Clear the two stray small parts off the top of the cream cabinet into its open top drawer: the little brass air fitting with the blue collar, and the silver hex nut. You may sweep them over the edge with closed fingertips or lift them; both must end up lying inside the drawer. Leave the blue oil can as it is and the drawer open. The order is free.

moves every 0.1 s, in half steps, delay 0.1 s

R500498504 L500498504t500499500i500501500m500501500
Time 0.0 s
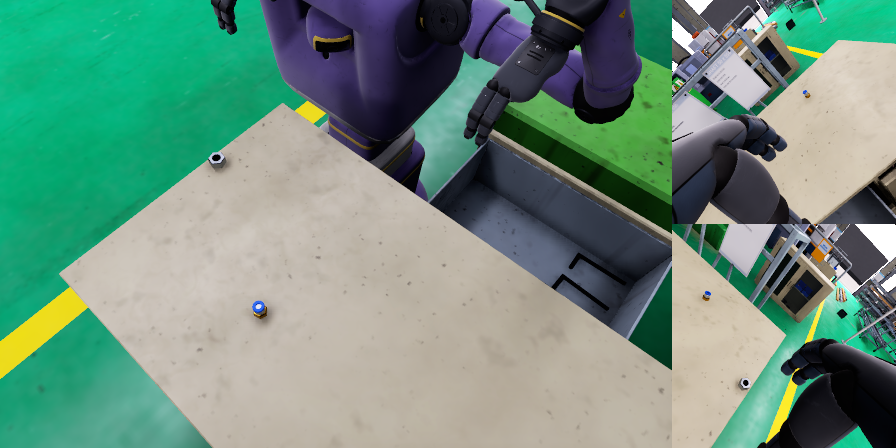C559 R465623425500600501434500425082t517489604i526592607m507592607e423609484 L559628372500600499567501574082t517511604i526408607m507408607e614646399

R494494510e495494507 L492502498500500504500t500489501i500512500m500512500
R485486518e488480523 L479512491500500512500
R470476529e477470541 L464524481499500522500i500511500m500511500
R456468544e468462560 L452534472496498530500t500495500i500504500m500504500
R448464551e466458573 L446540466497498534500t500494501i500503500
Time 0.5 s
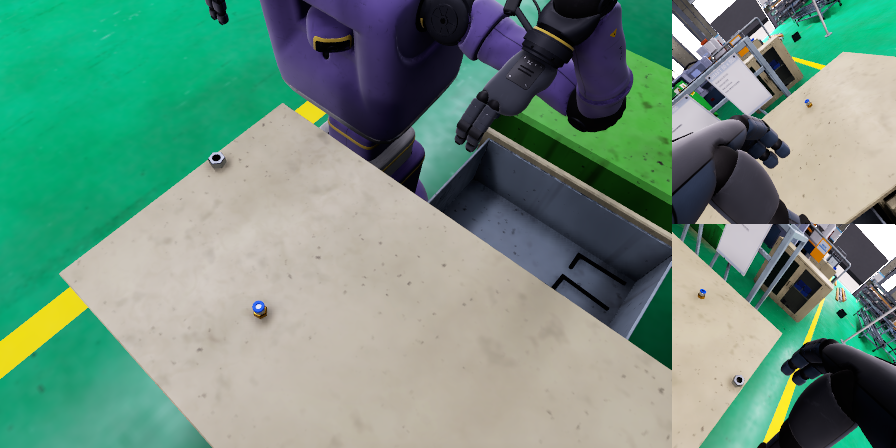C559 R459619430500600501433500425082t517489604i526592607m507592607e419603493 L551633367485599498566511574063t517500605i526421607m507421607e612654398

R448462553e469460575 L442542467499498538500t500486501i500508500m500504500
R457466546e479466568 L437546462498498536500t500499500i500501500m500501500
R469474534e489474553 L429550458498498533500
R481484520e495484531 L423552454499498526500
L419550452500498516500t500503500
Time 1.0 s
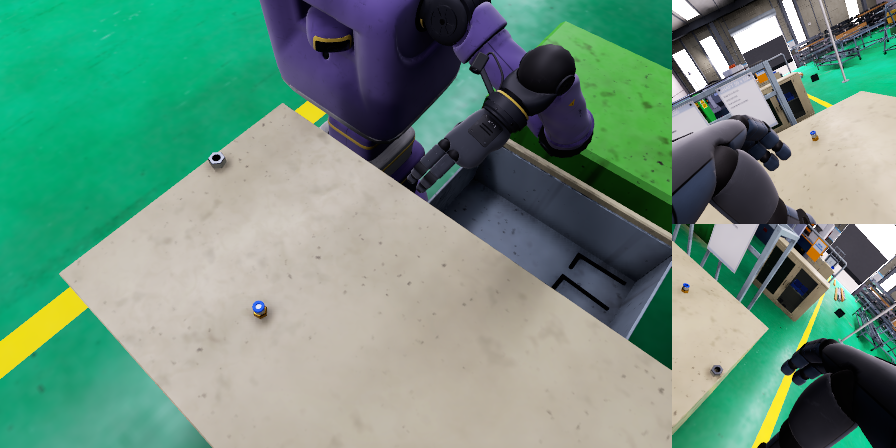C559 R449612439500600501433500425082t517489604i526592607m507592607e414595507 L534645357458591497559530575057t517495606i526423607m507423607e608669399

L425542458t500502500e496472486
L433534464499498498500e500452479
L443528468500498496500e482468473
L447526468500498493500e452500465
L445524469501498490500e424528461
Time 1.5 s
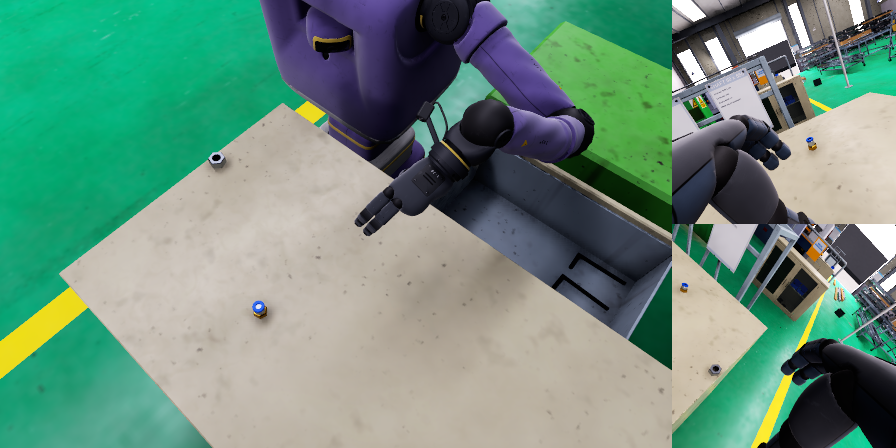C559 R448612440500600501433500425082t517489604i526592607m507592607e414594509 L514656344457590498558530576059t517497606i526422607m507422607e602665393

L444522470500498488500e412536463
L437524467500498484500e405524463
R499498505 L423528459501498478500
L410530452501498474500
L404530449501498469500
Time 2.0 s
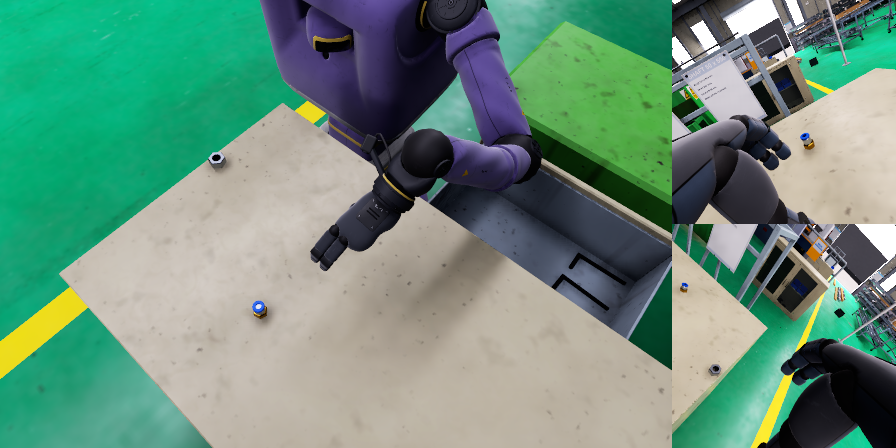C559 R448612440500600501433500425082t517489604i526592607m507592607e413594509 L495665333473596499561518578059t517497606i526422607m507422607e574670382

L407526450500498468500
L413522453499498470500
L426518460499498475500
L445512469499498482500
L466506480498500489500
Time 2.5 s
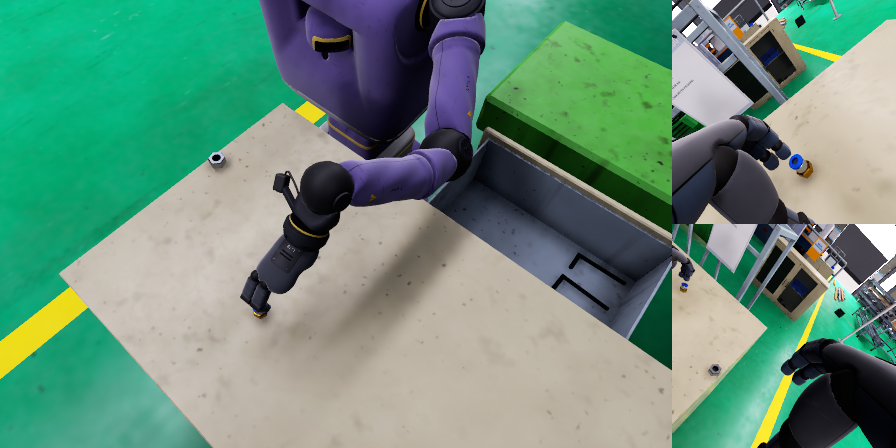C559 R448612440500600501433500425082t517489604i526592607m507592607e414594509 L475670321497600500562502578059t517497606i526422607m507422607e547661379

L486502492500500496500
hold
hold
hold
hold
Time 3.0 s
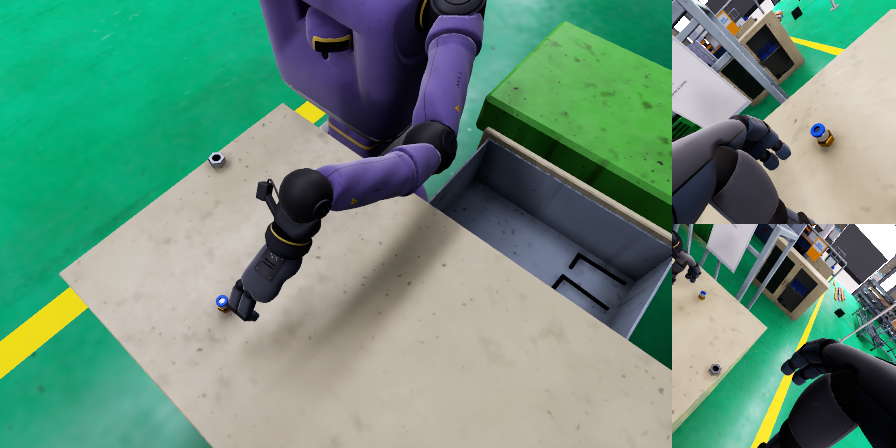C559 R448612440500600501433500425082t517489604i526592607m507592607e414594509 L472671319500600500562500578059t517497606i526422607m507422607e540657380

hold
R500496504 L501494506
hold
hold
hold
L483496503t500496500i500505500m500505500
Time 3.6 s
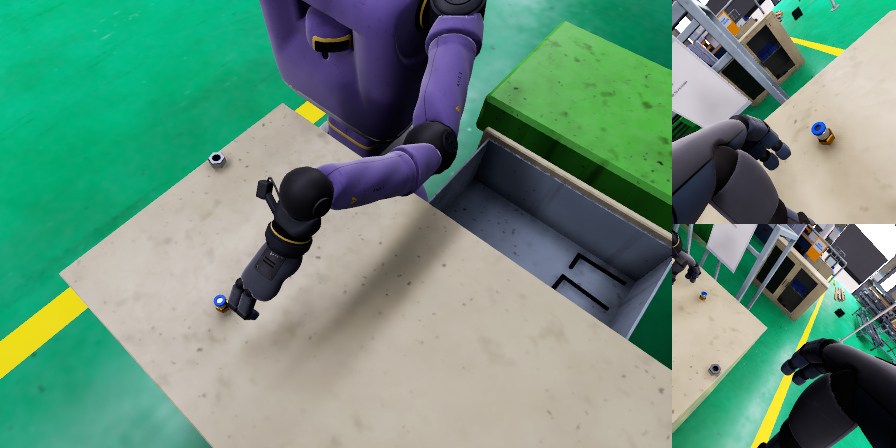C559 R448612440500600501433501425082t517489604i526592607m507592607e414594509 L472671320500600500562500578059t517497606i526422607m507422607e540658380

L463496500
L442496499t500496500i500505500m500505500
L428498500t500496500i500504500m500504500
R500498504 L431508500t500499500i500501500m500500499
L450530501497500499500t500492500i500506499m500503500
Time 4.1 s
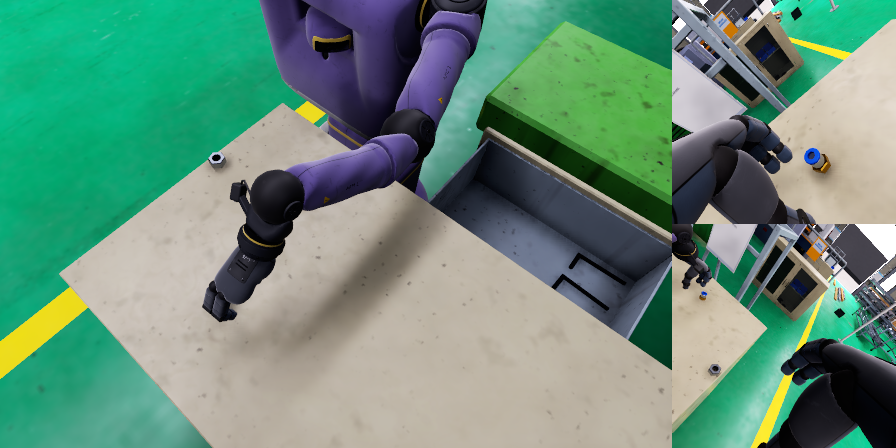C559 R448612440500600501433500425082t517489604i526592607m507592607e414594509 L458671318500600501562500578048t517493606i526428607m507428607e524649385

L471540503t500498500i500501500m500501500
L490538503t500492499i500507499m500504499
L500524504t500501500i500499500m500499500
hold
hold
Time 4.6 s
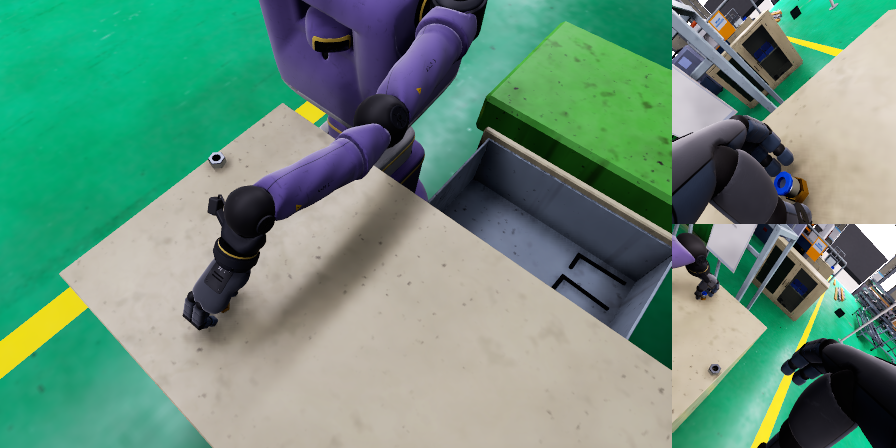C559 R448612440500600501433501425082t517489604i526592607m507592607e414594509 L452680318500600500562500578039t517487605i526432606m507432606e519650388

L503496505
hold
L503498505t500495500i500505500m500505500
L503500505
Li500505500m500505500
Lt500496500i500505500m500505500
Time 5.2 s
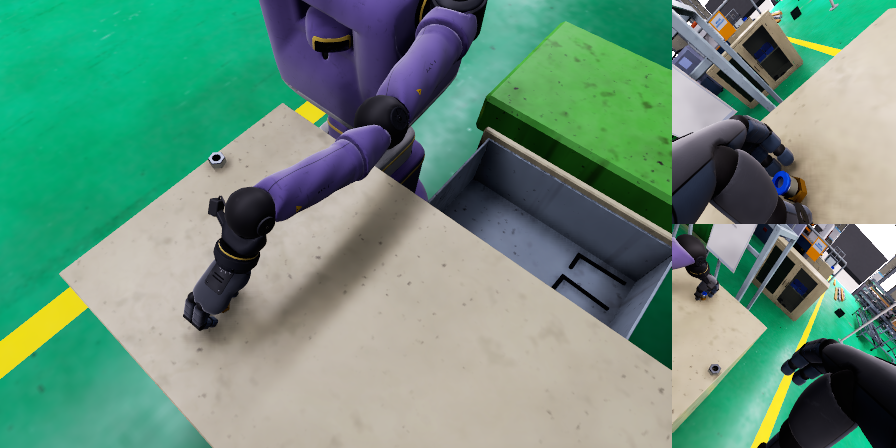C559 R448612440500600501433500425082t517489604i526592607m507592607e414594509 L452680318500600500562500578038t517487606i526433607m507433607e519650388

Lt500496500i500505500m500505500
Lt500496500i500505500m500505500
Lt500496500i500505500m500505500
Lt500495500i500505500m500505500
Lt500495500i500505500m500505500
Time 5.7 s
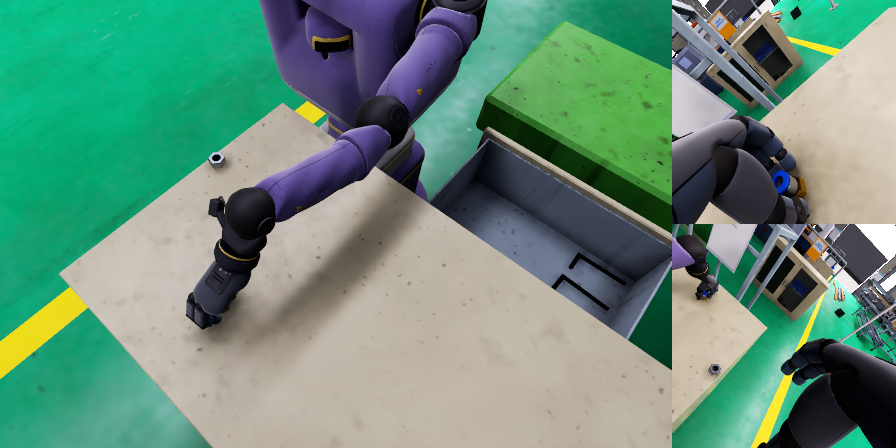C559 R448612440500600501433501425082t517489604i526592607m507592607e414594509 L452681318500600500562500578025t517481606i526440606m507440606e519650388

Lt500495500i500505500m500505500
Lt500495500i500505500m500505500
Lt500499500i500501500m500501500
Lt500495498i500502499m500501499
Lt500490497i500505498m500502499
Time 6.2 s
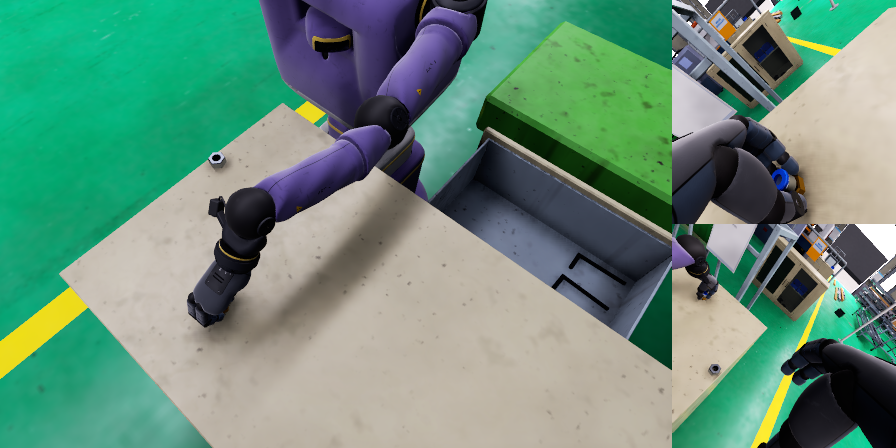C559 R448612440500600501433501425082t517489604i526592607m507592607e414594509 L452680318500600500562500578016t517478606i526445607m507445607e519650388

L503492505t501487496i500507497m500504498
L503480505t501489497
L504464507i500508497m500505498
L508452507
L513454506t500489497
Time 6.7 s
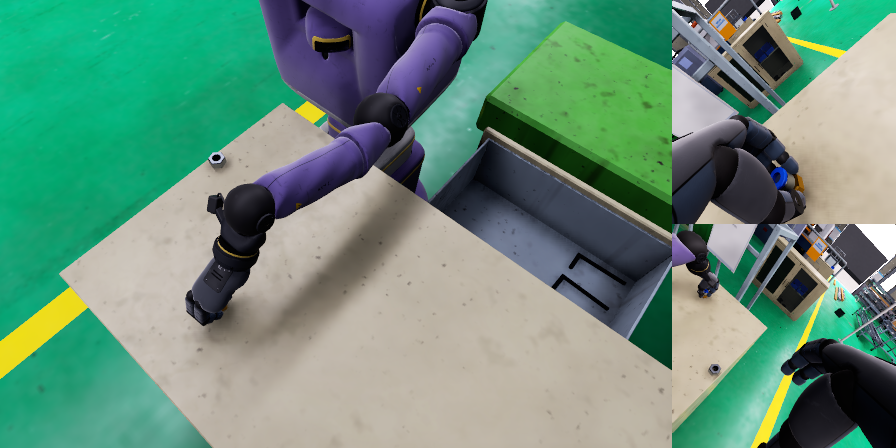C559 R448612440500600501433501425082t517489604i526592607m507592607e414594509 L452676318500600500562500578014t518475605i526446606m507446606e519647388

L516462507
L513476506
hold
hold
hold
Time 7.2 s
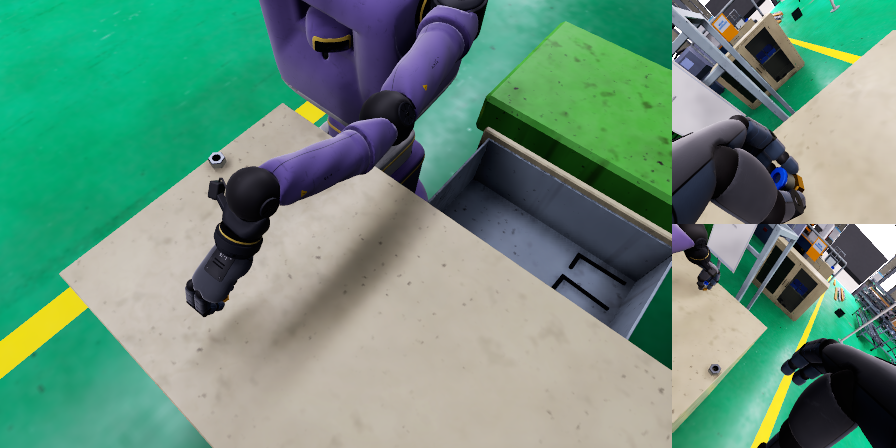C559 R448612440500600501433501425082t517489604i526592607m507592607e414594509 L454669318500600500562500578014t518475605i526446606m507446606e521646387

L503496505
L506496506
L521496509502498499500
L539496512503496498500
L564494514506488494500
L580494519507480492500
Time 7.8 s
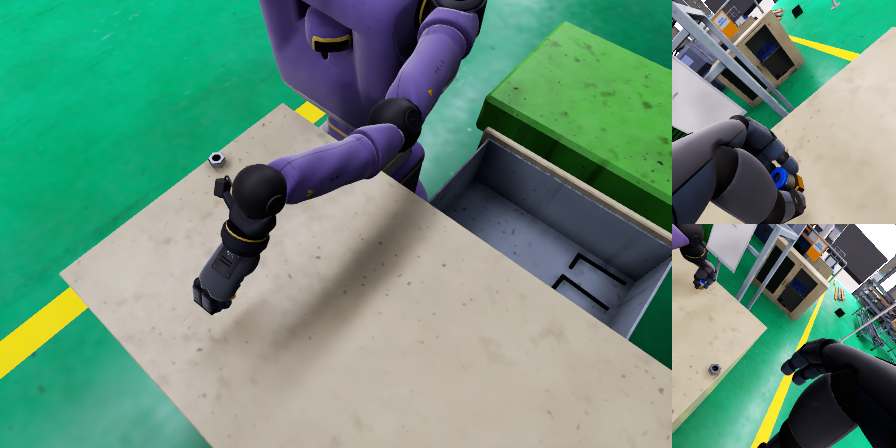C559 R448612440500600501433501425082t517489604i526592607m507592607e414594509 L459669319501600501561499579014t518475605i526446606m507446606e526650384

L588494521508472491500e564522479
L588494521508468491500
L588492521507466489500
L588492521507466489500
L590492520506466490500
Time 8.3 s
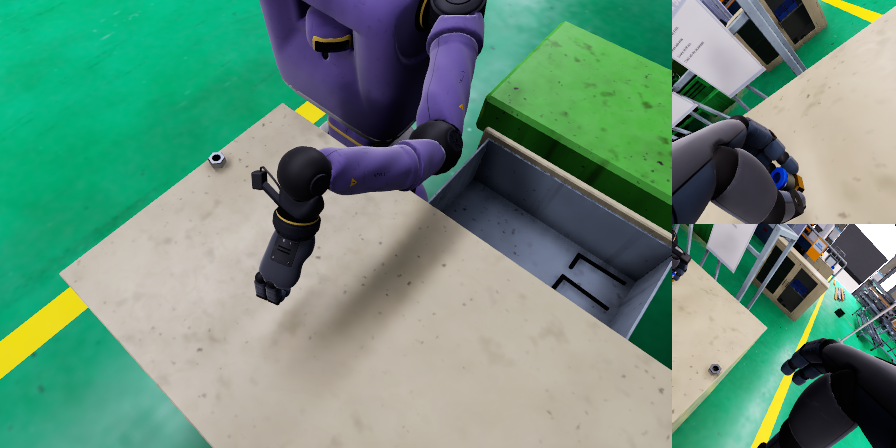C559 R448612440500600501433501425082t517489604i526592607m507592607e414594509 L481668324508599509538489592014t517475605i526446606m507446606e543657379

L590494520503466489500
L591492522501464490500
L591492522501464490500e561498497
L593492521499464491500e575480498
L593492521496466493500e588458500
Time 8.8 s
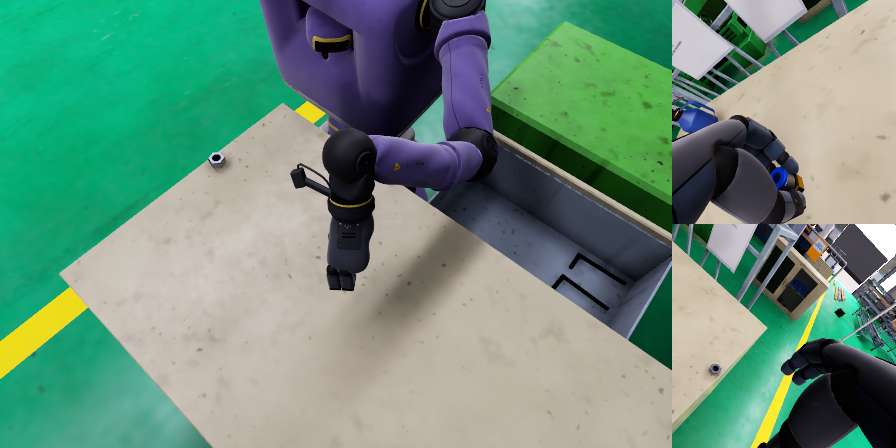C559 R448612440500600501433501425082t517489604i526592607m507592607e414594509 L509668330513598515502485599014t518475605i526446606m507446606e564658378

L594490522494466494500t499490497e592450507
L595492524495464496500e586448513
L595492524495464496500e584454521
L596492523494468497500e580464528
L599492524495476499500e583478535
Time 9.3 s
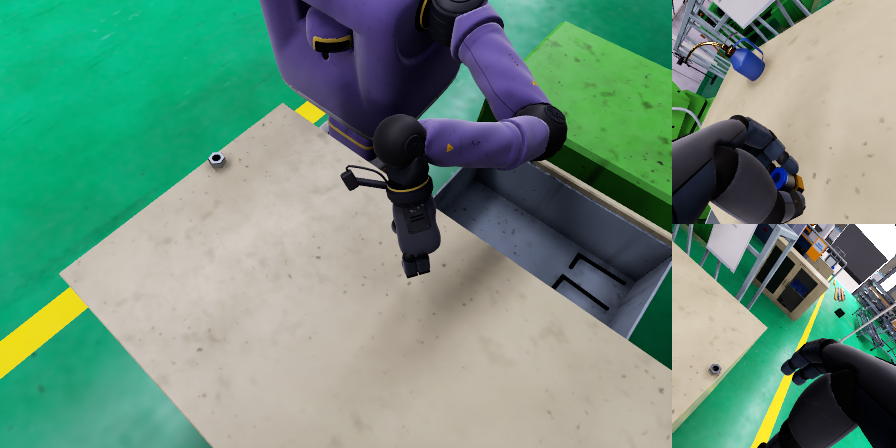C559 R448612440500600501433501425082t517489604i526592607m507592607e414594509 L532667335513598514472490595014t517476605i526446606m507446606e585647381

L604492524495486503500t499493499i500506498m500503499
L606494524495494503500
L605498525496498505500
L603506526494500506500
L603514526494500506500
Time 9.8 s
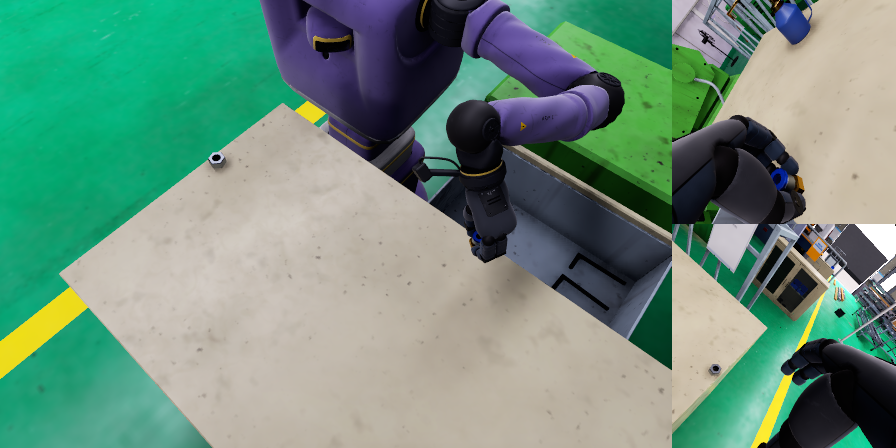C559 R448612440500600501433501425082t517489604i526592607m507592607e413594509 L562667341509599510460494592015t517476606i526446606m507446606e614643400

L600528526494500506500
L595540524492500507500e566494594
L586554522492500507500e550494587
L575568519492500507500e538492578
L563580517493500504500e526494561
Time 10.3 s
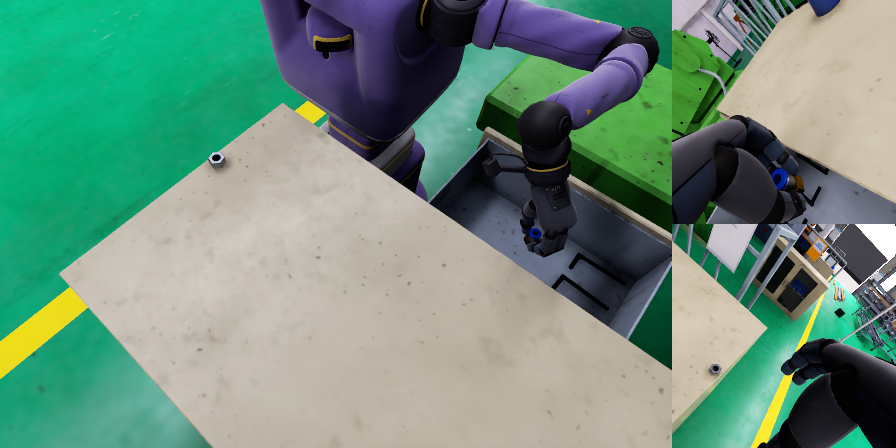C559 R448612440500600501433501425082t517489604i526592607m507592607e413594509 L586677346503600504461497592015t517476606i526446606m507446606e629640420

L550588515493500504500t500491498e520502546
L537596513t500492498i500505498e508506523
L526598508t500491498i500506498
L515602505t500490497i500507497m500504498
L507598505t500489497i500508497
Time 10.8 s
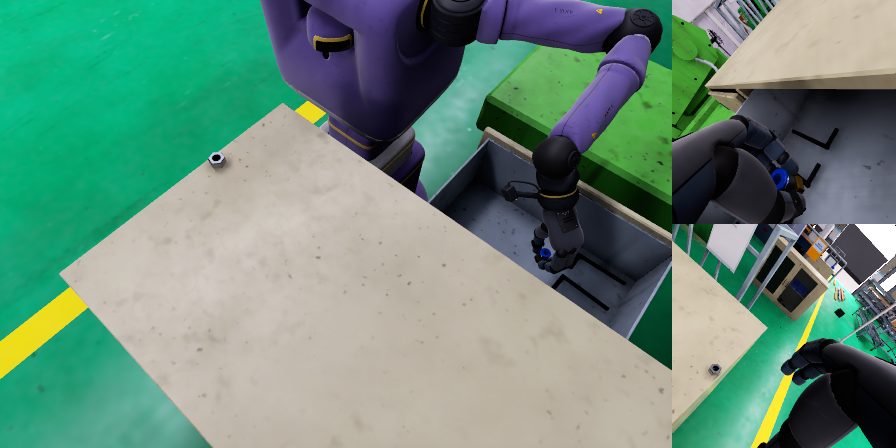C559 R448612440500600501433501425082t517489604i526592607m507592607e413595509 L598702349500600500461500592015t517476606i526446606m507446606e633640430

L506584506
L502566503m500504499e490518474
L499546503
L499530503t500492498i500505498m500503499
L500514504
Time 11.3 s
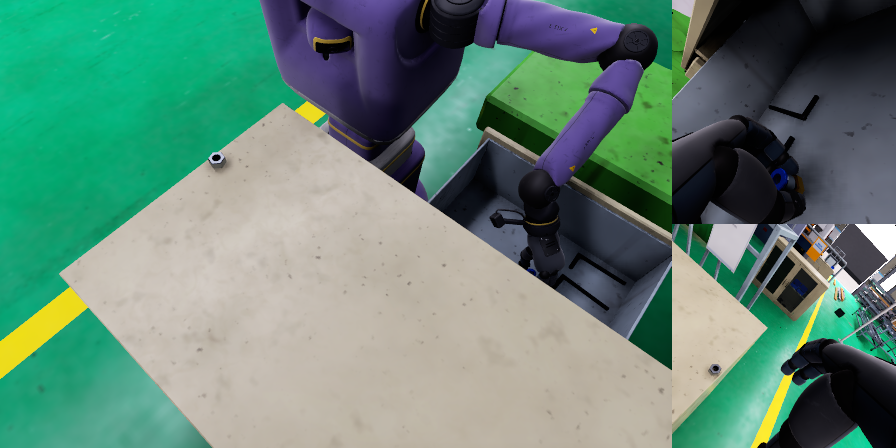C559 R448612440500600501433501425082t517489604i526592607m507592607e414595509 L599725349500600500461500592014t517476606i526446606m507446606e631644423

hold
hold
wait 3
L498494501
hold
hold
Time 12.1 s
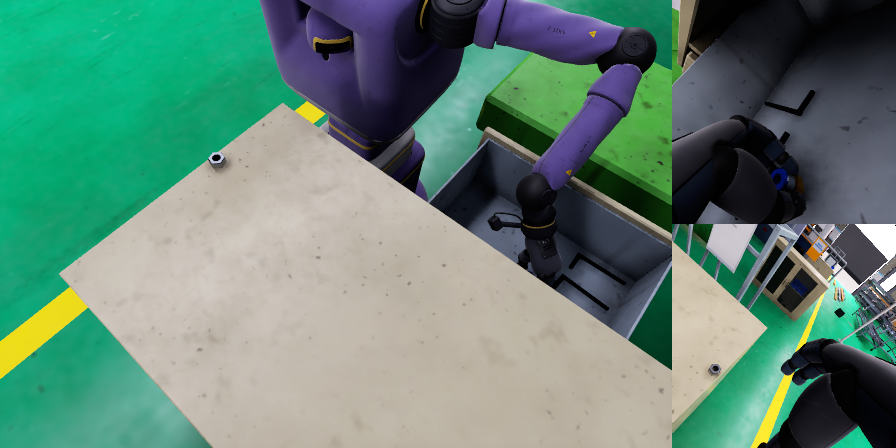C559 R448612440500600501433500425082t517489604i526592607m507592607e414595509 L599726349500600500460500592014t517476606i526446606m507446606e630644423

hold
L499496503t500496499i500503499m500501499
L499494503t500501500i500501500m500501500
Lt500502500i500498500m500498500
Lt500504500i500496500m500496500
Lt500508500i500490500m500490500
Lt500507500m500491500
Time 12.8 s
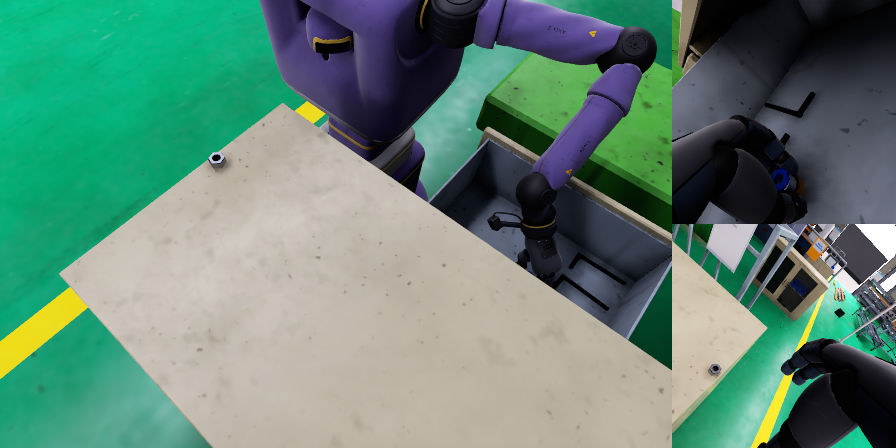C559 R448612440500600501433501425082t517489604i526592607m507592607e414595509 L599726349500600500460500592019t517479606i526444606m507444606e630644423

Lt500504500m500494500
Lt500501500m500498500
L501494502
L501478502
L499458503t500505500i500495500m500495500
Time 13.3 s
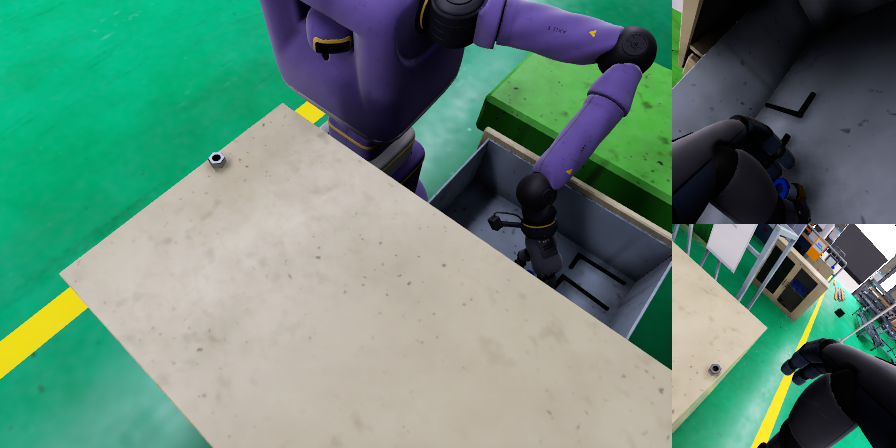C559 R448612440500600501433501425082t517489604i526592607m507592607e414595509 L599724349500600500460500592034t517485606i526435606m507435606e631643424

L499430503t500513500i500487500m500487500
L497406502
L493390504500502500500e510490529
L487386505500504500500e509494525
L477388508500508500500e507492517
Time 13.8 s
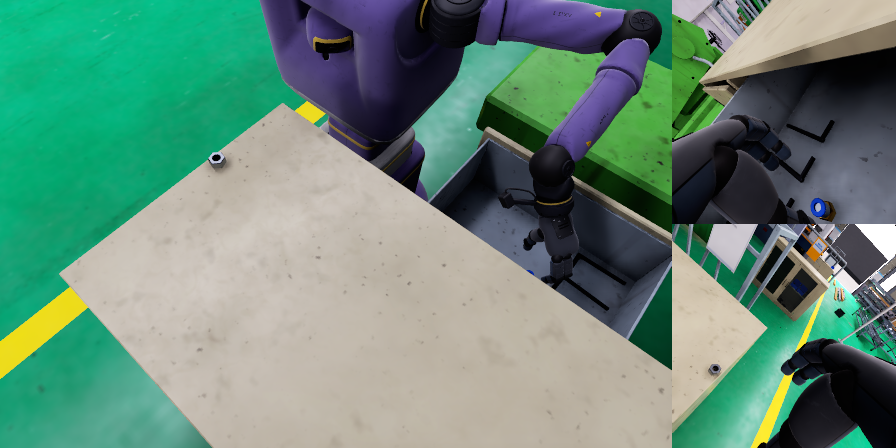C559 R448612440500600501433501425082t517489604i526592607m507592607e414595509 L598703349500600500461500592058t517497606i526423606m507423606e633640430

L465394511501512502500e500492504
L451400515501518502500e497494495
L438408520500524500500e494498485
L424418525498528501500e493504476
L413434529500528500500
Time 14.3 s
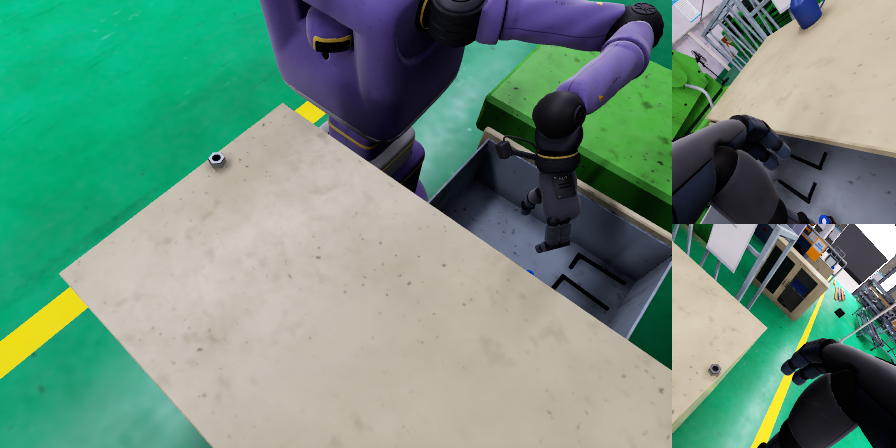C559 R448612440500600501433501425082t517489604i526592607m507592607e413594509 L583674354500600500480500598060t517498606i526423606m507423606e633639430

L405448532500526500500
L397464534500526500500
L393476534501528502500
L394486536501528502500
L394494536500526500500
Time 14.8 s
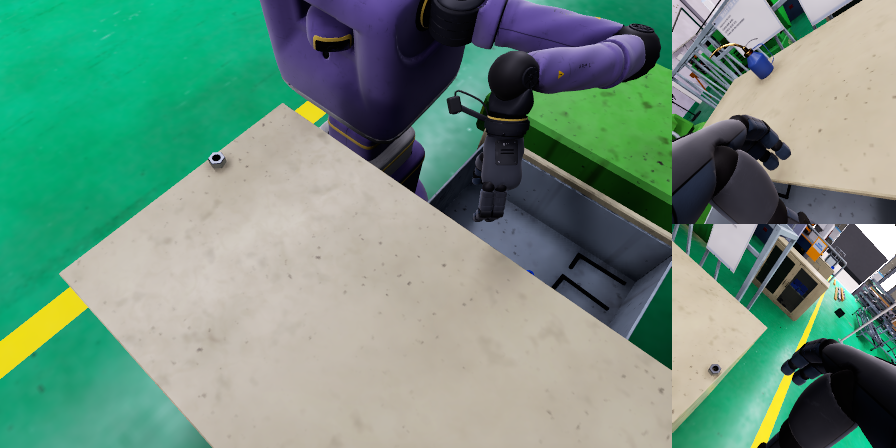C559 R448612440500600501433501425082t517489604i526592607m507592607e413594509 L556666362500600500505500600060t517498606i526423606m507423606e626640414

L392498537500526500500
L392502537501528502500
L392502537501528502500
L392500537500528500500
L393500539500528500500
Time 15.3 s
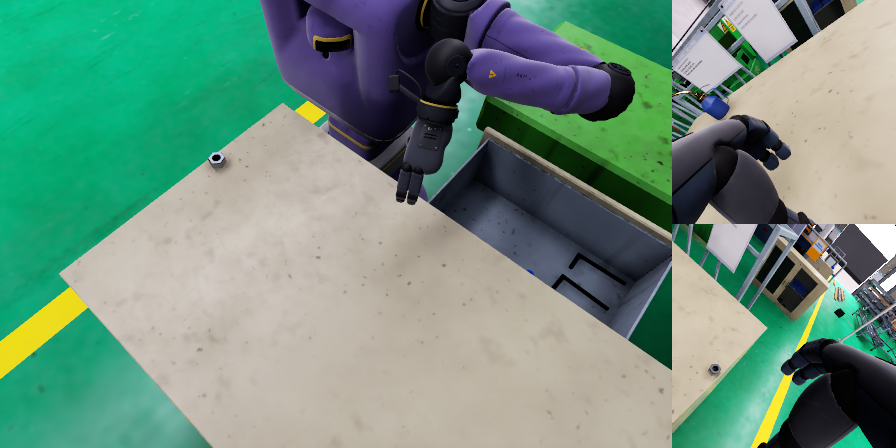C559 R448612440500600501433500425082t517489604i526592607m507592607e413594509 L529666371500600500528500596060t517498606i526423606m507423606e612642397

L395502538500526500500e407510438
L394502536500526500500
L392500537499528503500
L392500537499528503500
L395502538500528500500
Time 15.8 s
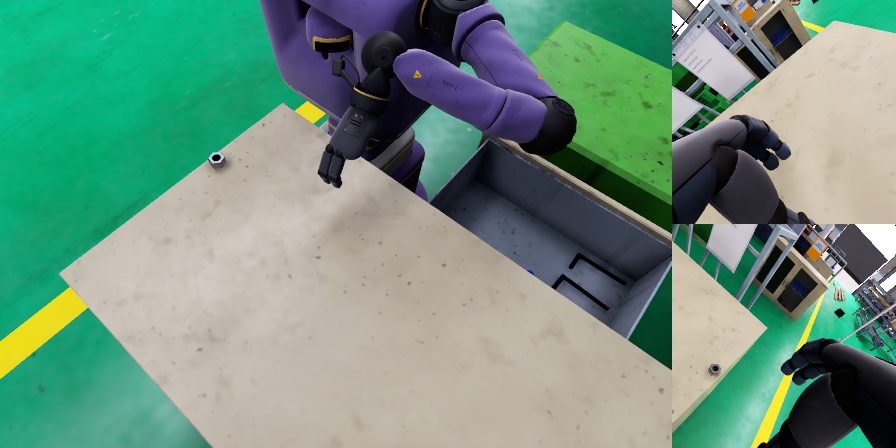C559 R448612440500600501433500425082t517489604i526592607m507592607e414594509 L500667380500600500552500586060t517498606i526423606m507423606e586646381

L395502538500528500500
L394502536500526500500
L394500536499526503500e401500497
L395500538499526503500e405498504
L396500537498522501500e404500509
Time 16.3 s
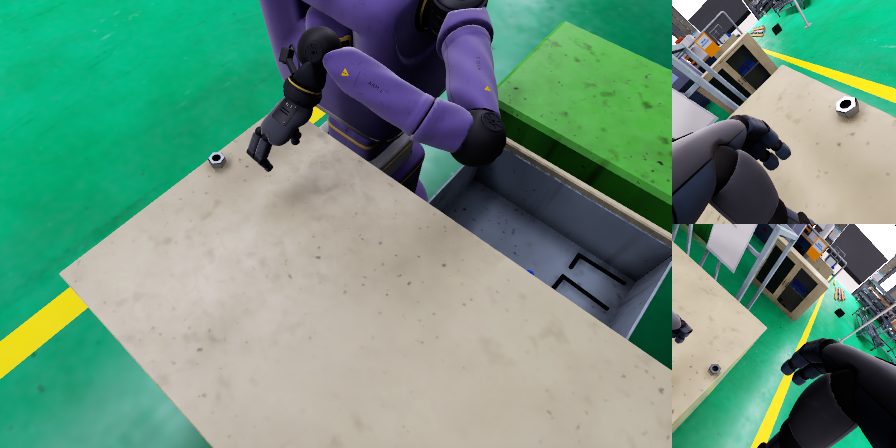C559 R448612440500600501433500425082t517489604i526592607m507592607e414594509 L471668389500600500572500570060t517498606i526423606m507423606e557647377

L398502536500516500500e403500516
L405502532501512502500e411500521
L425500527e433498520
L451500519498502501500
L475498509
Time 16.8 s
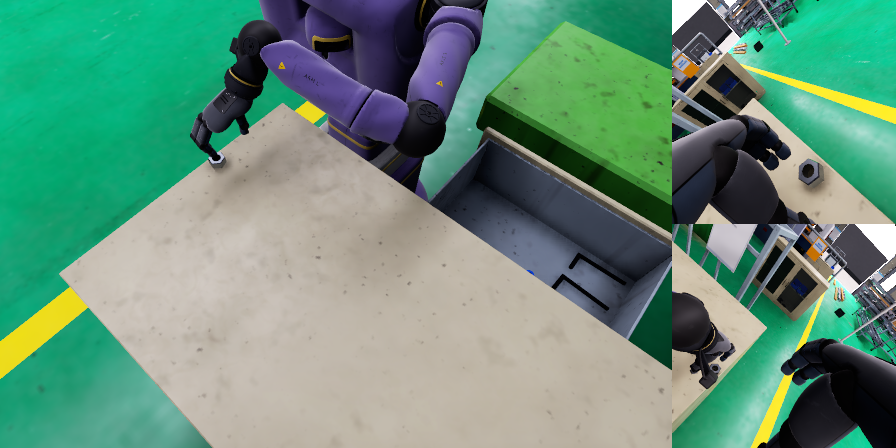C559 R448612440500600501433500425082t517489604i526592607m507592607e414594509 L445669397501600500579500561060t517498606i526423606m507423606e531646382

L495498503
hold
hold
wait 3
L504498502
hold
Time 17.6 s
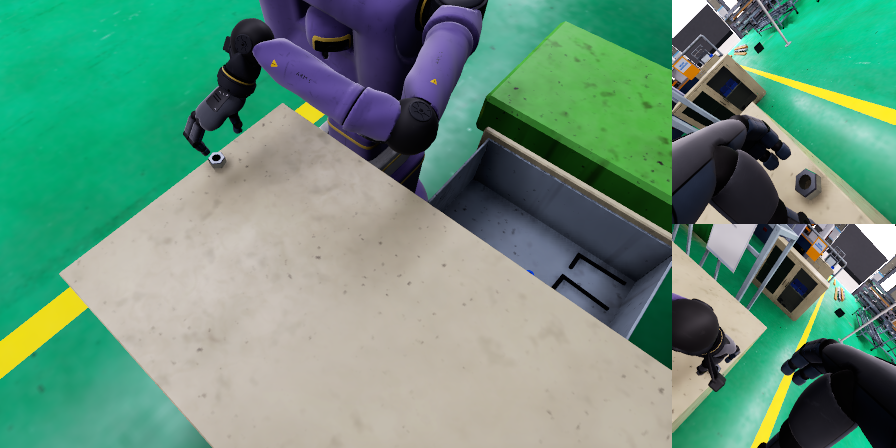C559 R448612440500600501433501425082t517489604i526592607m507592607e413594509 L444669397500600500579500561060t517498606i526423606m507423606e531646382

hold
L501498502
hold
L496504498t500496500i500505500m500505500
L486514492500502500500
L481528490500504500500t500496500i500505500m500505500
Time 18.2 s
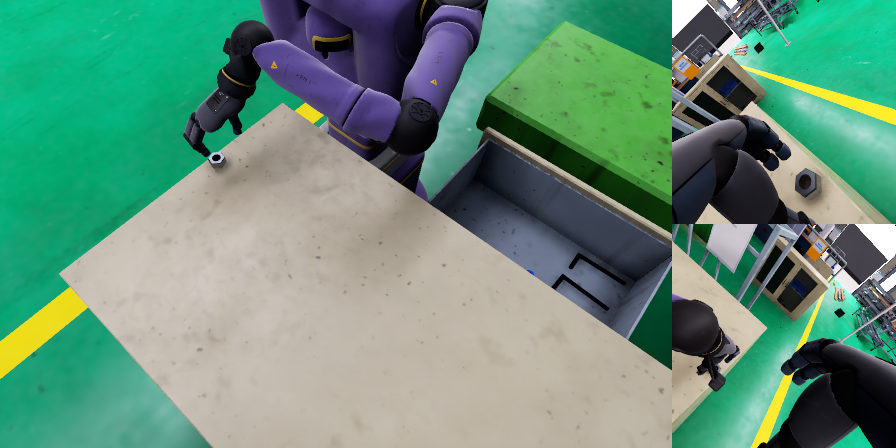C559 R448612440500600501433500425082t517489604i526592607m507592607e414594509 L443671396500600500580500560054t517495606i526426606m507426606e530647382

L482540489t500496500i500503500m500503500
L489542493500502500500t500496500
L497534499t500499500i500502500
L501520502t500495500i500505500m500503500
L501508502t500499500i500501500m500501500
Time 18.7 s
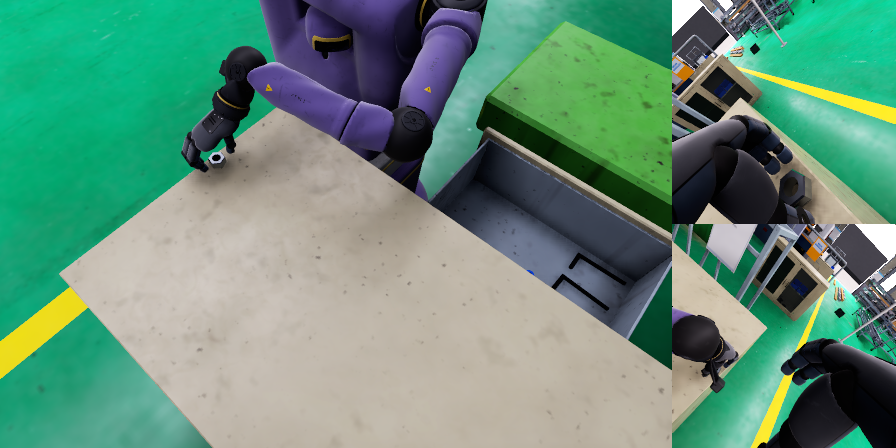C559 R448612440500600501433501425082t517489604i526592607m507592607e413594509 L440680394501600500581499559047t517492606i526429607m507429607e529652383

Li500499500m500499500
hold
Li500499500m500499500
Lt500496500i500505500m500505500
L501498502
L501500502t500496500i500505500m500505500
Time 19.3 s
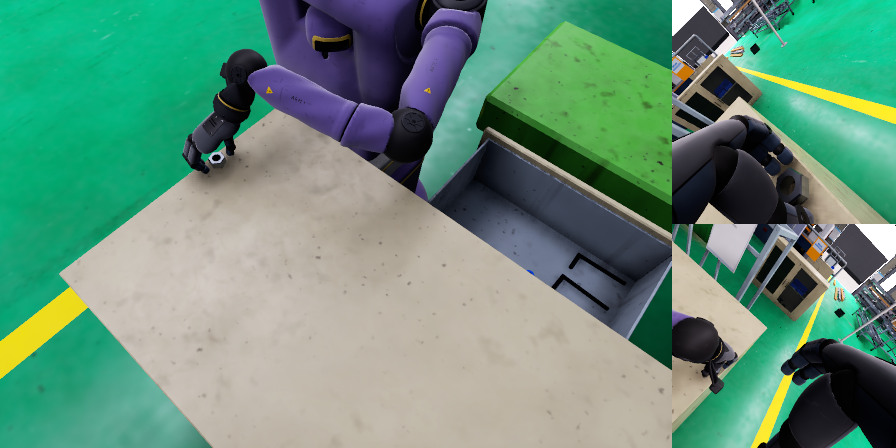C559 R448612440500600501433500425082t517489604i526592607m507592607e414594509 L440681394500600500581500559040t517488606i526433607m507433607e530653383

Lt500496500i500505500m500505500
Lt500496500i500505500m500505500
Lt500496500i500505500m500505500
Lt500495500i500505500m500505500
Lt500495500i500505500m500505500
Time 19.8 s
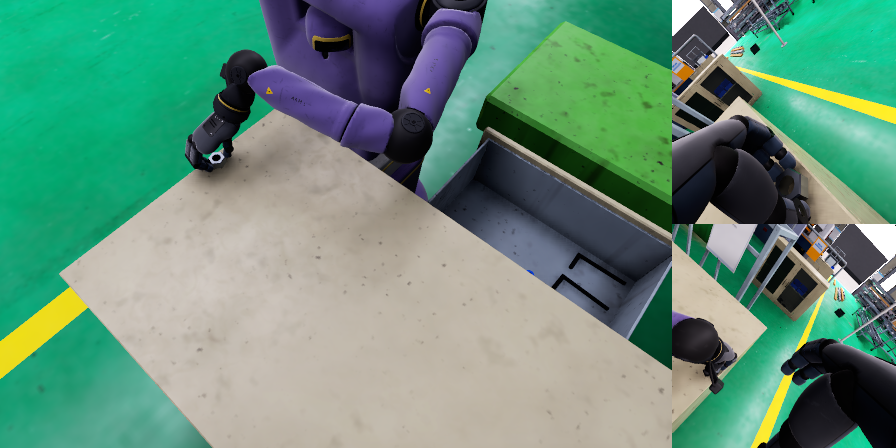C559 R448612440500600501433501425082t517489604i526592607m507592607e414594509 L440681394500600500581500559027t517483606i526440607m507440607e530653383

Lt500499500i500501500m500501500
Lt500495499i500503499m500501499
Lt500490498i500505498m500502499
Lt501488497i500507497m500504498
L502490503m500504499
L502480503t501488498i500509498m500505499
L503466501i500509498
L507454500
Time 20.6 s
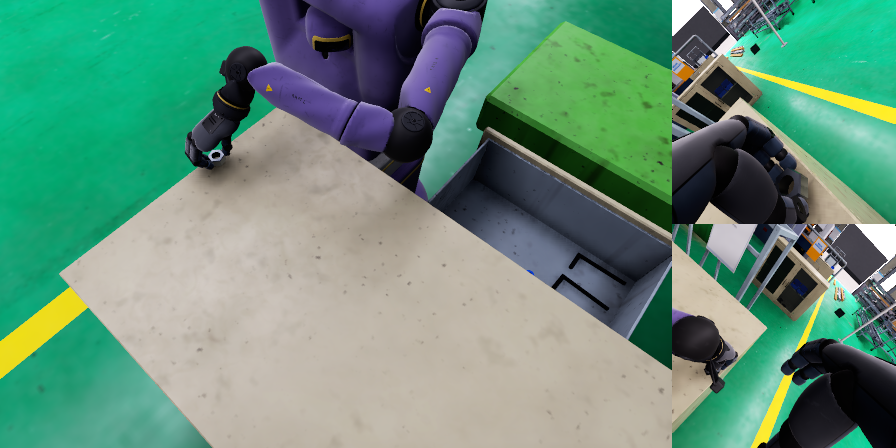C559 R448612440500600501433501425082t517489604i526592607m507592607e414594509 L440679394500600500581500559025t517481606i526441606m507441607e529652383

L512452500
L513462499
L511476498
hold
L501494502
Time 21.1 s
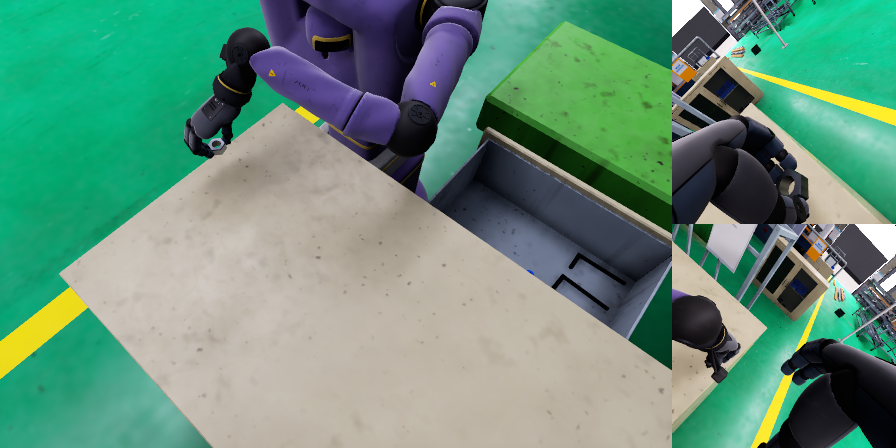C559 R448612440500600501433500425082t517489604i526592607m507592607e414594509 L443670393500600500581500559025t517482606i526441607m507441607e530648382

hold
L502496503
L512496500
L528496493
L553496483500496500500e550498483
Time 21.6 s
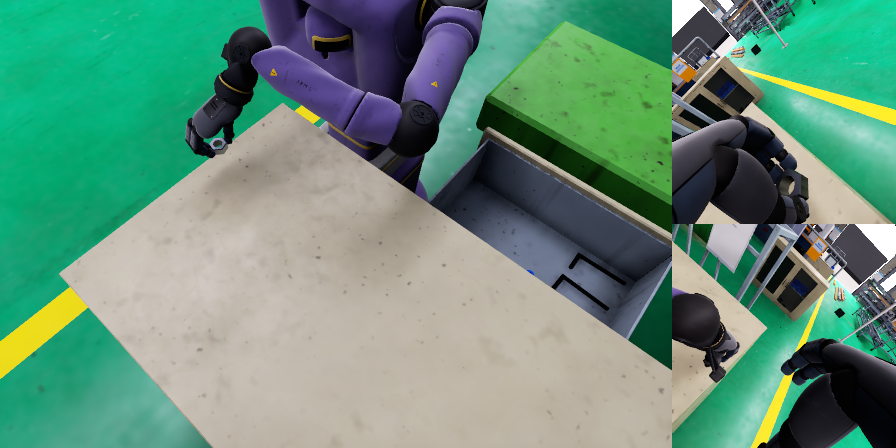C559 R448612440500600501433501425082t517489604i526592607m507592607e414594509 L444670393500600500581500559025t517482606i526441607m507441607e531648382

L580494475500492500500
L598492469500486500500
L605492470500478500500
L607492469500472500500
L606492467500470500500
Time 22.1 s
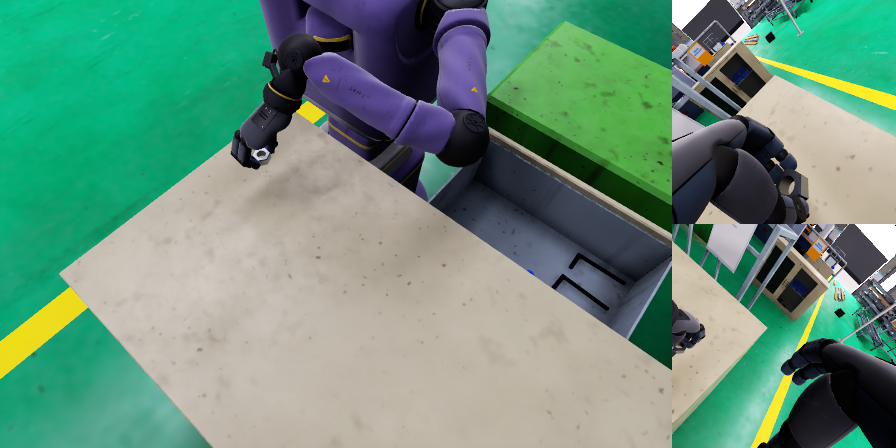C559 R448612440500600501433501425082t517489604i526592607m507592607e413594509 L468669386500600500572500569025t517482606i526441607m507441607e551648377

L606492467499468498500e593490502
L607492469501468497500
L607492469502468499500
L606492467500468500500
L607492466499468498500
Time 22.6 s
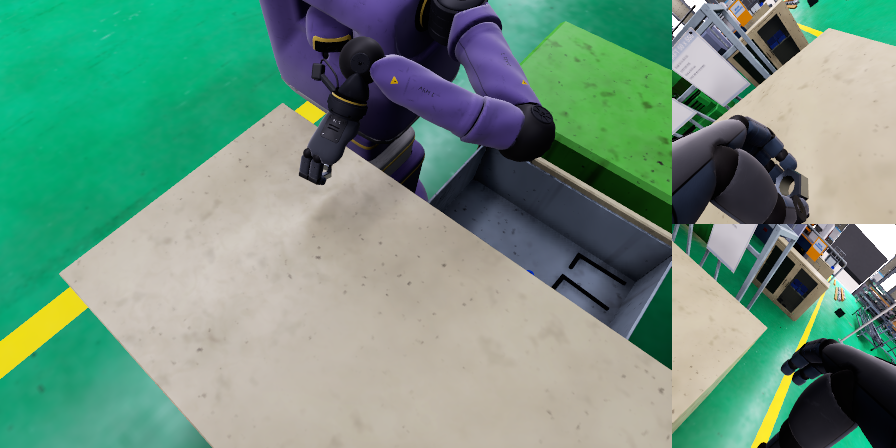C559 R448612440500600501433501425082t517489604i526592607m507592607e413594509 L497668376499600500548500588025t517482606i526441607m507441607e577646379

L606492467499468498500
L606492467499468498500
L607492469500468500500
L607490469500468500500
L606492471501468497500
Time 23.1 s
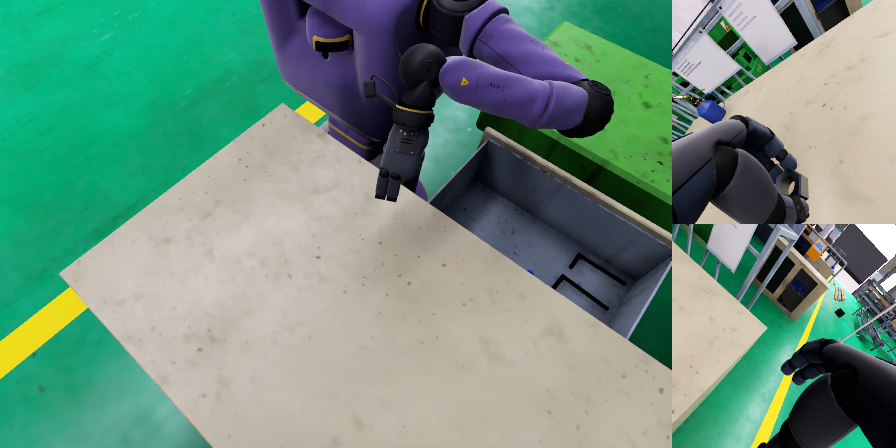C559 R448612440500600501433501425082t517489604i526592607m507592607e413594509 L526667366499600500520500598025t517482606i526441607m507441607e602644390

L608492475501468497500
L609492477500468500500
L609492486498468501500e560494569
L611494496499468498500e552496570
L608506503499468498500
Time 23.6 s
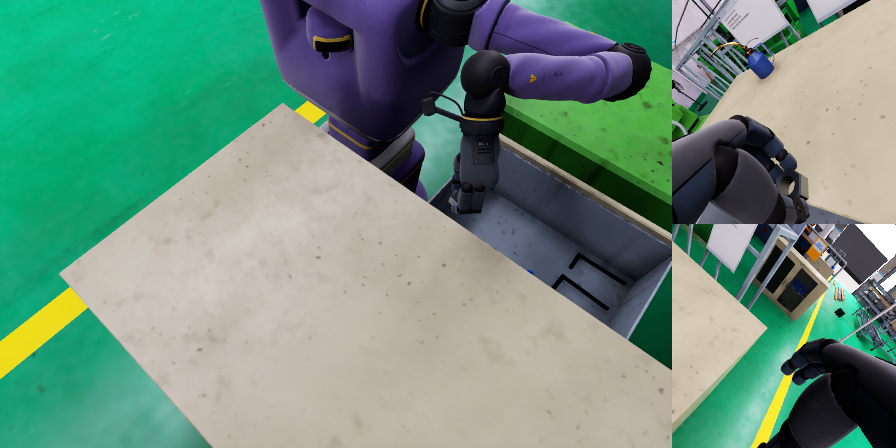C559 R448612440500600501433501425082t517489604i526592607m507592607e413594509 L558666360500600500487500599025t517482606i526441607m507441607e624641412

L605524506499468498500
L595546508499468498500
L580568507500468500500
L564584507500470500500
L550594506499476498500e508500521
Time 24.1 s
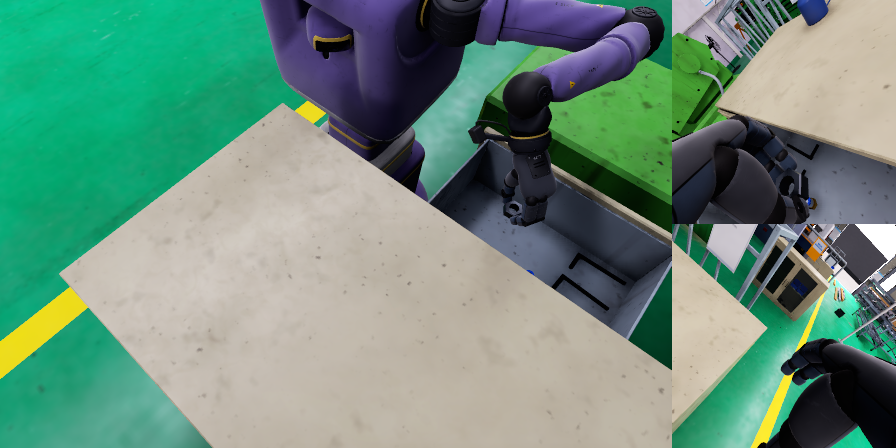C559 R448612440500600501433501425082t517489604i526592607m507592607e413594509 L581679361500600500461500592025t517482606i526441607m507441607e632638428

L534602506499482498500e501504502
L524606505500490500500e496504489
L515606505500496500500e492506477
L509606504e487510466
L505598504e484516461
